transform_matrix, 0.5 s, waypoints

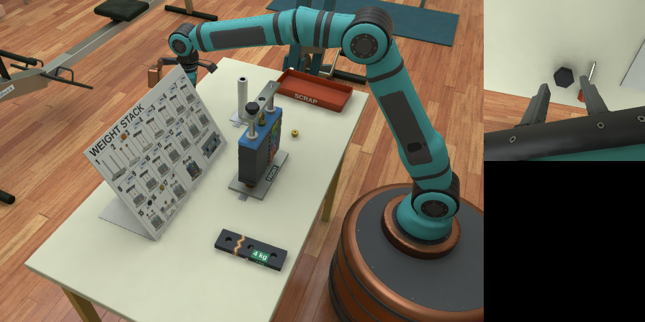R 678 604 54, 0 0 -100, -91 41 0, 45. Base. Camera -461 942 914, 64 -30 -71, -43 -90 0
matrix: -0.410 -0.912 0.000 0.678 -0.912 0.410 0.001 0.604 -0.001 0.000 -1.000 0.054; gripper: 0.045
base: 0.000 0.000 0.000

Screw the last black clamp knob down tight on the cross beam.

matrix: -0.410 -0.912 0.000 0.679 -0.912 0.410 0.000 0.604 0.000 0.000 -1.000 0.021
